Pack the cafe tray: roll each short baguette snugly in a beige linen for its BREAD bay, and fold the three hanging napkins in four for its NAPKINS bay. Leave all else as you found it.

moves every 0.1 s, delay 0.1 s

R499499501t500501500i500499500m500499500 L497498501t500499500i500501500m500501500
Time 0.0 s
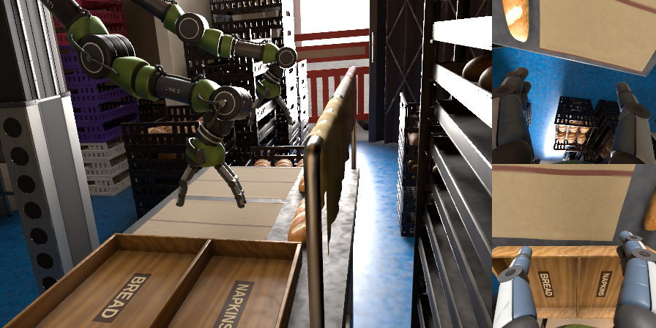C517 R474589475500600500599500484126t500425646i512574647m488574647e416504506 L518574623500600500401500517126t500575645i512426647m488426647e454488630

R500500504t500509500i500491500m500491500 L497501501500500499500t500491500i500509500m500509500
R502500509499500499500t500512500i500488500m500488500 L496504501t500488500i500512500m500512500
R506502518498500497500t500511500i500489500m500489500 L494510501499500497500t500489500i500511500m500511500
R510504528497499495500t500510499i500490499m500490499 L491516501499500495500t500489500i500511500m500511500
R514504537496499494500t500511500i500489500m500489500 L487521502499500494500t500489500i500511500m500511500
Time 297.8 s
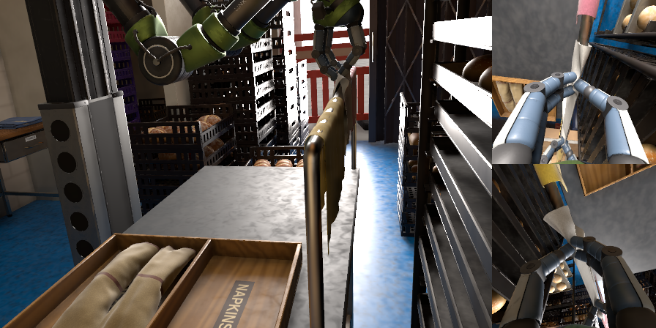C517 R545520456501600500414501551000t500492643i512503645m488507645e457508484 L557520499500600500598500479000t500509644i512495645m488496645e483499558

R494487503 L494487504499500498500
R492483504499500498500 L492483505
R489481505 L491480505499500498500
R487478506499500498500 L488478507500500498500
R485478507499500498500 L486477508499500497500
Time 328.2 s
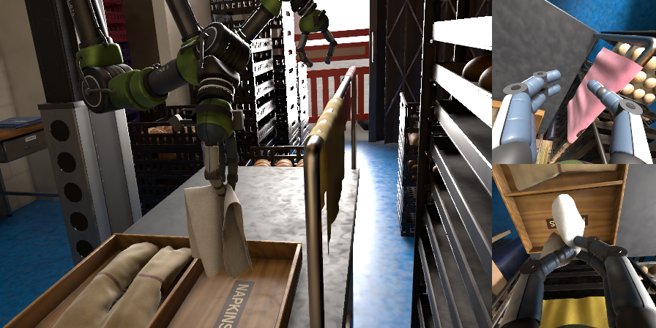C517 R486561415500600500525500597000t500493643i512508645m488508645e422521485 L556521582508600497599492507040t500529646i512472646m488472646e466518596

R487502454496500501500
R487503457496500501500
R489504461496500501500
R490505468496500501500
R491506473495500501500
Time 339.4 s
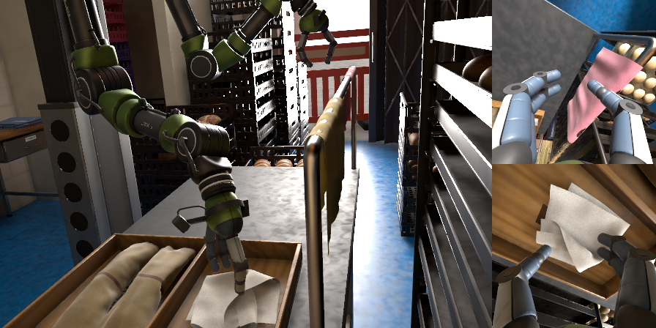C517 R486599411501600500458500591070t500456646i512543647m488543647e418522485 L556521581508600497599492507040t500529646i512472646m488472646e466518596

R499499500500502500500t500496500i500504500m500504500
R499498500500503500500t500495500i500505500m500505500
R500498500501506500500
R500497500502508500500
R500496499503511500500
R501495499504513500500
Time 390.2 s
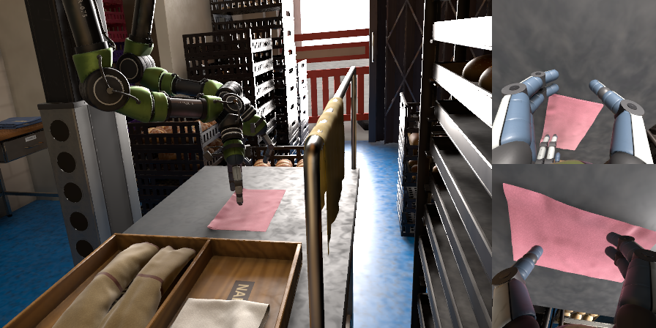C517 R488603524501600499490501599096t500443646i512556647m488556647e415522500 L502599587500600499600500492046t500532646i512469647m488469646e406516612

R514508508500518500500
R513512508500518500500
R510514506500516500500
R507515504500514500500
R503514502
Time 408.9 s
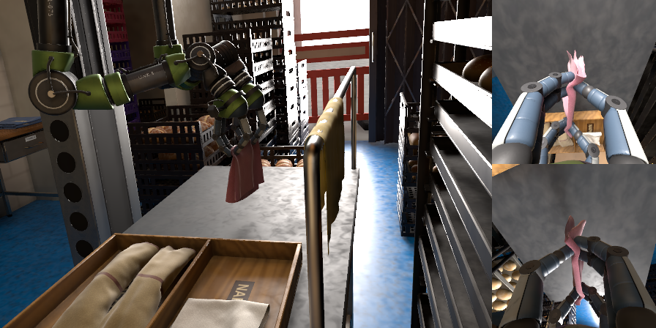C517 R489567503501600500410500543000t500493642i512508645m488508645e390521492 L500566527500600500592500460000t500506643i512492645m488492645e436523605

R520489481500497500500 L515490485500494500500
R520491481499497500500 L515491484500495500500
R519493482 L515493485500495500500
R517495484500498500500 L514495486500496500500
R514496486500498499500 L512497488500496500500
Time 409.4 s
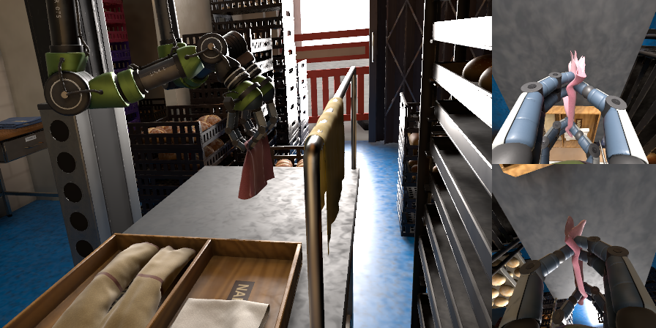C517 R498562496500600500408500539000t500493642i512508645m488508645e397522495 L506562521500600499595500467000t500506643i512492645m488492645e442523596

R511498488 L509498490
R508499491 L506499493500498499500
R505499494 L504499496
hold
hold
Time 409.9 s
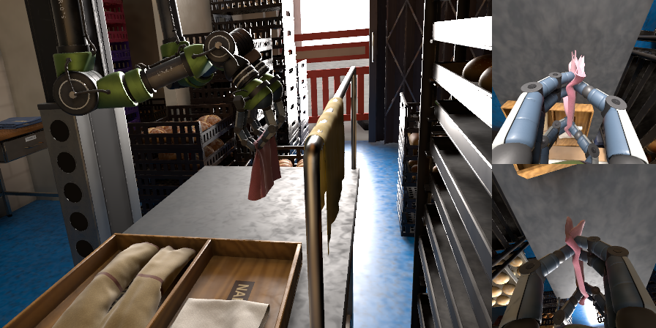C517 R503561491501600500407501537000t500493642i512509645m488508645e402523496 L511561516500600499596500472000t500506643i512492645m488492645e446522591

L500500501500500500500
hold
hold
hold
hold
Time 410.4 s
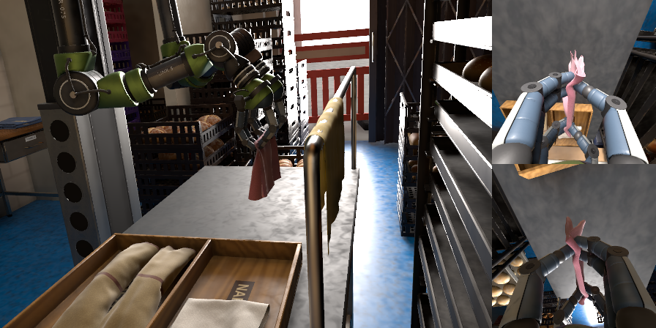C517 R504561491501600500407501537000t500493642i512509645m488508645e402523496 L511561516500600499596500472000t500506643i512492645m488492645e446522591

hold
hold
hold
hold
hold
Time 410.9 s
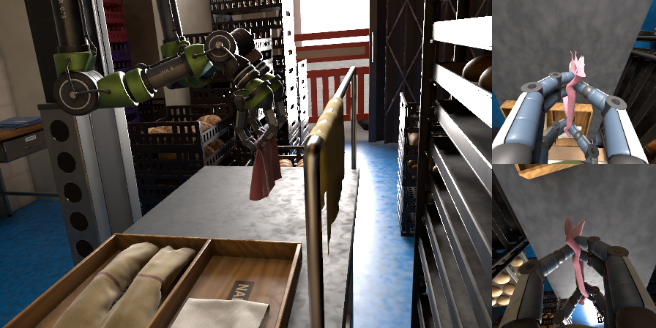C517 R504561491501600500407501537000t500493642i512509645m488508645e402523496 L511561516500600499596500472000t500506643i512492645m488492645e446522591

hold
hold
hold
hold
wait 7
B500495500
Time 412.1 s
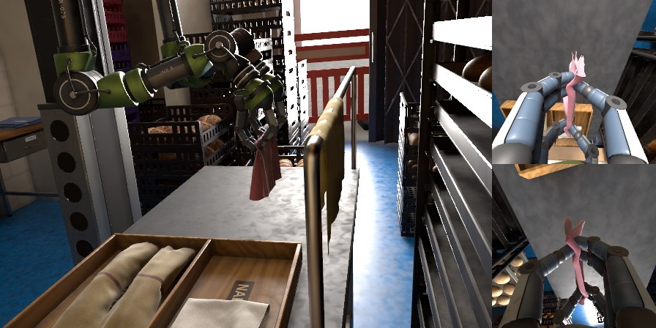C517 R504561491501600500407501537000t500493642i512509645m488508645e402523496 L511561516500600499596500472000t500506643i512492645m488492645e446522591

B500485500
R499500499500500500500 B500473500
B500463500
B500454500
B500446499
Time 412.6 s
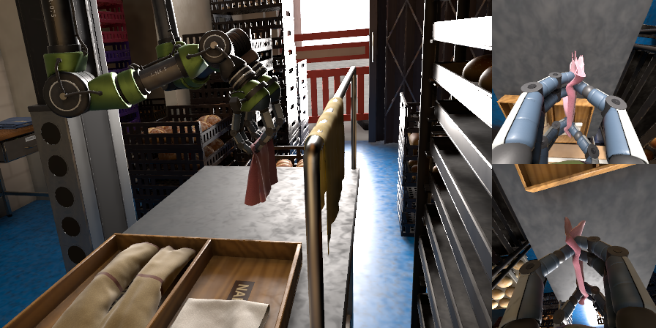C517 R501561480500600500407501537000t500493642i512509645m488508645e399523487 L508561505500600499596500472000t500506643i512492645m488492645e443522581

L498500499 B500441499
B500439500
B500439500
B500441500
B500446499
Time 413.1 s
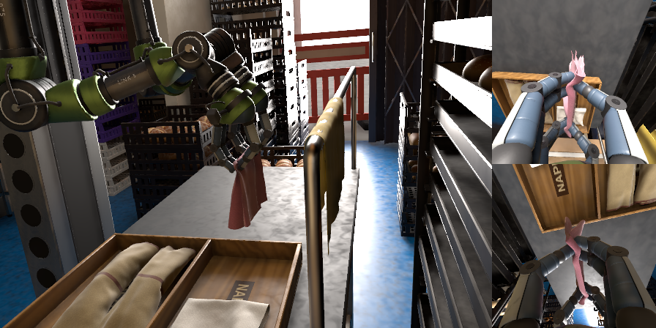C517 R491561449501600500407501537000t500493642i512509645m488508645e391523457 L499561473500600500596500472000t500506643i512492645m488492645e435522552

B500453499
B500461500
B500471500
B500483500
hold
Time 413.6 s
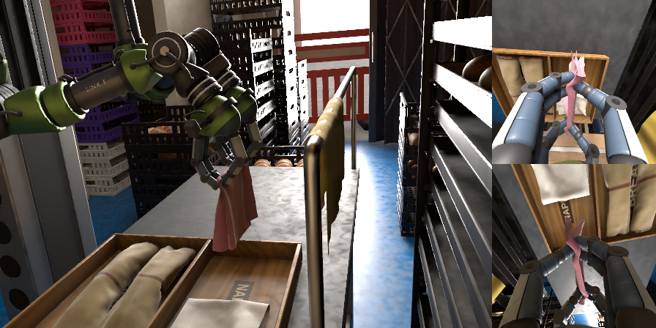C517 R485561428501600500407501537000t500493642i512509645m488508645e384523435 L493561452500600500596500472000t500506643i512492645m488492645e428522530

hold
hold
hold
hold
hold
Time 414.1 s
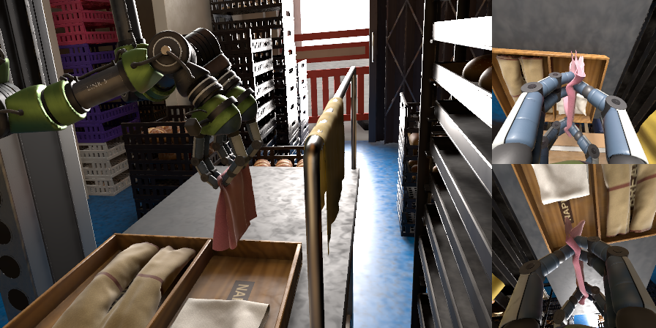C517 R486561429500600500407501537000t500493642i512509645m488508645e384523433 L493561454500600499596500472000t500506643i512492645m488492645e428522528

hold
hold
hold
hold
hold
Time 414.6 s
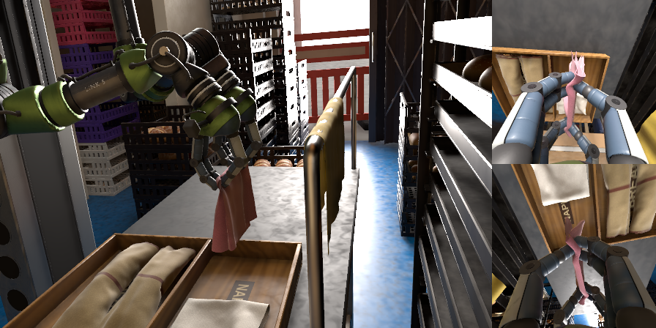C517 R485561428501600500407501537000t500493642i512509645m488508645e384523433 L493561453500600500596500472000t500506643i512492645m488492645e428522528

hold
R497499499 L497499499
R495499498 L495500498
R492500496 L492500496
R490501494500500501500 L489501495500500501500
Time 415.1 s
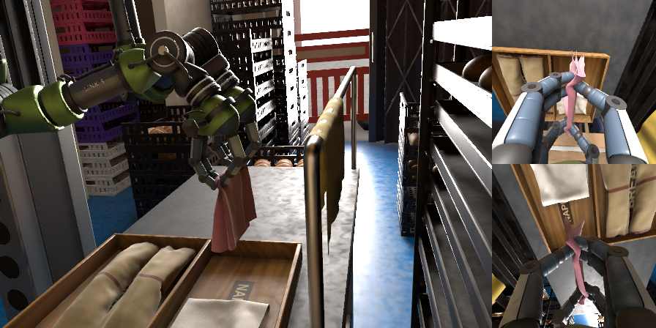C517 R484561428501600500407501537000t500493642i512508645m488508645e383523433 L492561452500600500596500472000t500506643i512492645m488492645e428522528

R487501492 L486501494
R485501491500501502500 L484502493501499501500
R482503491 L482503492501499501500
R481504491501501502500 L480505492501499502500
R481506493 L480507494
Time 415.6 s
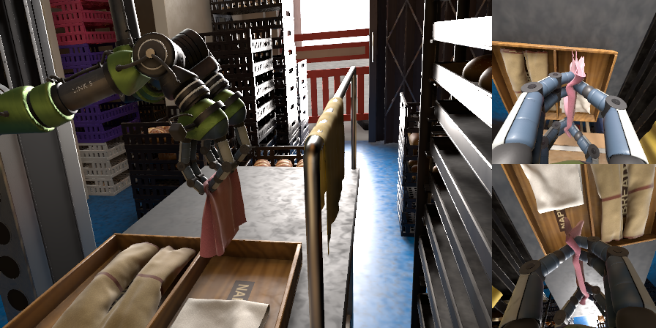C517 R479562424499600500407499538000t500493642i512508645m488508645e379522434 L486562449499600500596501473000t500506643i512492645m488492645e427522527

R481507495501500503500 L480509497501499503500
R481511498501500503500 L480512500501499503500
R482515500501500504500 L481516502501499504500
R484520501501499504500 L483521503501499504500
R487523502501499505500 L485523503501499504500
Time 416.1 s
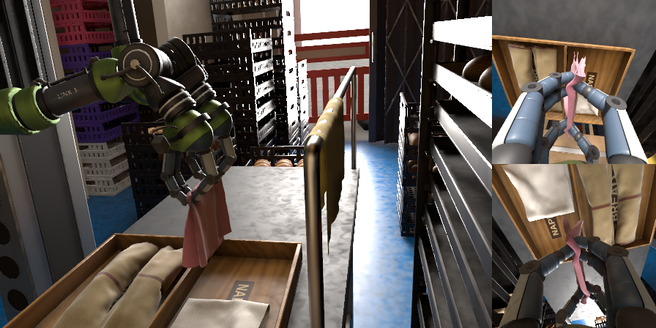C517 R471566422494600502407494537000t500493642i512508645m488508645e373522435 L478566447494600501596506474000t500506643i512492645m488492645e426522527

R491523501501499504500 L490524503501499504500
R497522500501500504500 L496522502501500505500
R505520498501500504500 L505521500501500505500
R512519497501500504500 L512519498501500504500
R518517495500500504500 L518518496501500504500
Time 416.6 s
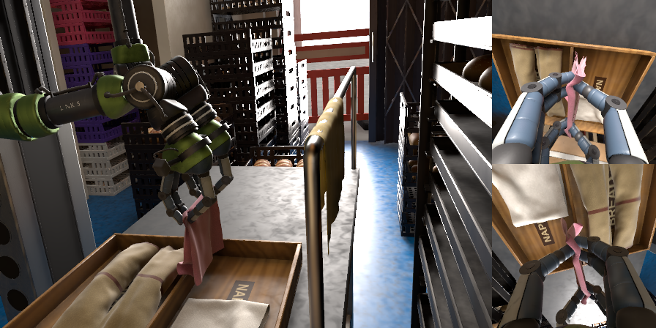C517 R470576422488599504408487536000t500493642i512508645m488508645e373522435 L476575447488599503596512475000t500506643i512492645m488492645e426522527

R520517494500500504500 L520518496501500503500
R521517494500500503500 L521518496501500503500
R520517495501500502500 L519518496501500503500
R518517495501500502500 L519517496
R518516495 L517517497
